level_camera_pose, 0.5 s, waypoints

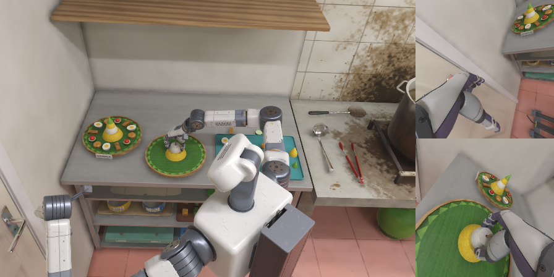R -108 1201 1218, 0 100 0, -94 0 33, 51, tips 16 13 124, 24 79 126, 7 80 125, -10 42 59, -22 41 53. L -452 1023 669, 0 100 0, 72 0 -70, 96, tips 15 12 123, 21 -106 124, 4 -106 125, -13 -107 122, -28 -104 102. Base. Camera 1268, 3 68 73, 100 -4 0
R473800555500600500406500533051t500500500i500500500m500500500r500500500l500500500 L387756417500600500572500430096t500500500i500500500m500500500r500500500l500500500 B500500500

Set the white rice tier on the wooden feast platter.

R473800555500600500406500533056t500496500i500503500m500503500l501500500
